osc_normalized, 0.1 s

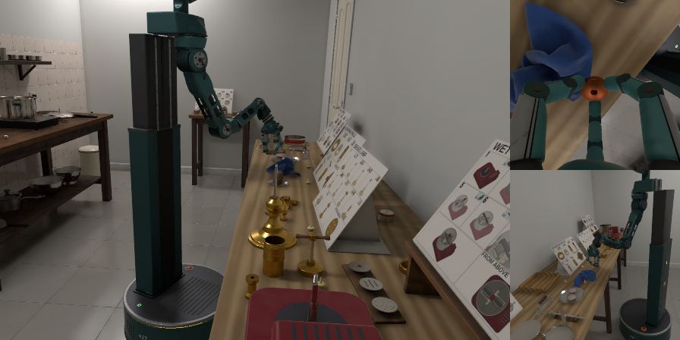R 279 395 114, 8 -15 -99, -89 -45 -1, 30, tips 0 -24 152, 19 11 150, -21 12 151. Base. Camera 1040 -1343 535, -42 87 -26, 89 44 4

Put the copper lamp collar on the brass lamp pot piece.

[0.087, -0.118, 0.020, -0.030, -0.022, -0.049, 0.80, 0.000, 0.000, 0.000, 0.000, 0.000, 0.000, -0.006, 0.000, 0.000, 0.000, 0.000, 0.000]
